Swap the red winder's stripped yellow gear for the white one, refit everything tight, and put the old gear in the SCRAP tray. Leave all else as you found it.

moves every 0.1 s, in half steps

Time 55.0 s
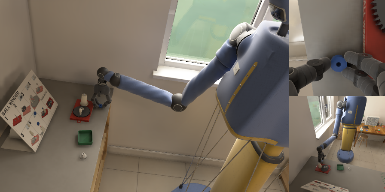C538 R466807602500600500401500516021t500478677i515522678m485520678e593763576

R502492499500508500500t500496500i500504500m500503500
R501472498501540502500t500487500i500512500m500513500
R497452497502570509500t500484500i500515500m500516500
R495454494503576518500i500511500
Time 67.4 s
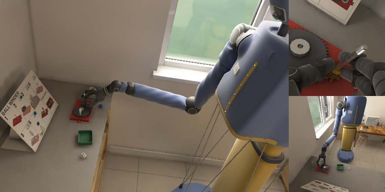C538 R438799596422563502473464589007t500485675i515512676m485516677e619771583

R501448498t500504499i500499500m500496499
R501428498i500498500e484496504
R502422499m500495499e482494503
R502422499t500504499i500498500e478494498
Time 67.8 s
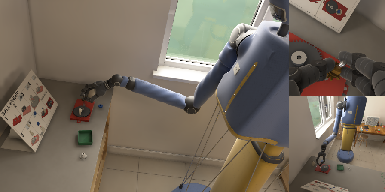C538 R439786596422563502473464589006t500485675i515511676m485516677e617770583

R501422498t500505498m500494498e475494494
R501428498i500498499e473494492
R501454498t500504499i500499500m500495498
Rt500502500i500501501m500496499
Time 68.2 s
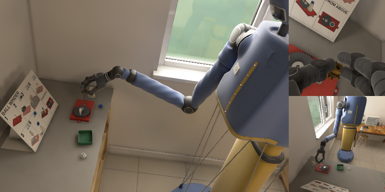C538 R438772596422563502473464589004t500486675i515509676m485516678e613769582

Rt500501500i500502501m500497499
Rt500501500i500502501
hold
hold
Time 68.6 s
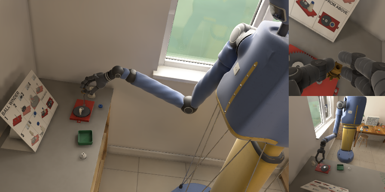C538 R438772596422563502473464589006t500485676i515511677m485516678e613769582

R509494457500498500500
R517492415
R520498399500496500500i500501500e520506489
R519510401501494498500t500501500m500498500
